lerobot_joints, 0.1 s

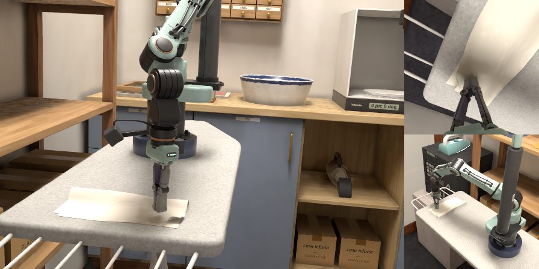R joints -25 66 -33 73 -39 39 -97, 464 85 908, -1 -1 -100, -72 -70 2, 0. Camera 1222 235 1179, -98 -11 -19, -12 99 5
{"j1.pos": -24.9, "j2.pos": 66.3, "j3.pos": -33.1, "j4.pos": 72.6, "j5.pos": -39.1, "j6.pos": 38.6, "j7.pos": -97.4, "grip.pos": 0}

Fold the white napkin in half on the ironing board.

{"j1.pos": -25.0, "j2.pos": 67.4, "j3.pos": -33.4, "j4.pos": 73.6, "j5.pos": -38.6, "j6.pos": 35.9, "j7.pos": -98.3, "grip.pos": 0}
